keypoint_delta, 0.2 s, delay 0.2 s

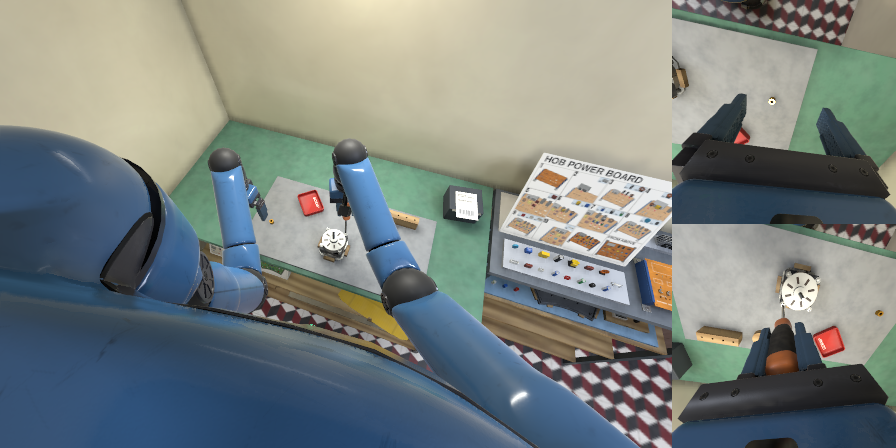R 30 683 435, 0 100 0, -100 0 -4, 30. L -277 748 473, 0 100 0, -94 0 33, 94. Base. Head 25 60. Camera 912, 0 87 49, 100 0 0

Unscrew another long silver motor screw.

R499499503479500462523501535 L500500500 B500500500 E499500
